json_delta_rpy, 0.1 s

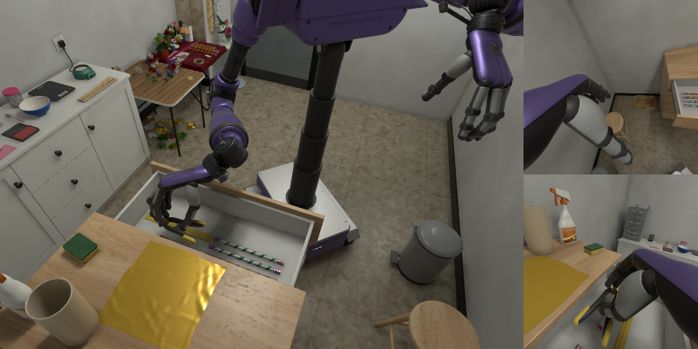R 388 -842 178, 34 -40 -85, -54 -83 17, 57, tips 28 39 217, 36 112 217, 6 131 221, -22 116 213, -48 120 191. L 600 38 564, -7 -23 -97, -98 18 3, 168, tips 26 19 216, 37 -182 218, 7 -183 219, -22 -184 213, -49 -181 180. Camera 1113 -851 1118, -63 31 -72, 41 91 4

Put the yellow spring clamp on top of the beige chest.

{"right": {"position": {"x": 16.3, "y": 11.9, "z": 11.0}, "rotation": {"roll": 0.3, "pitch": 0.1, "yaw": 1.2}, "grip": 0.25}}
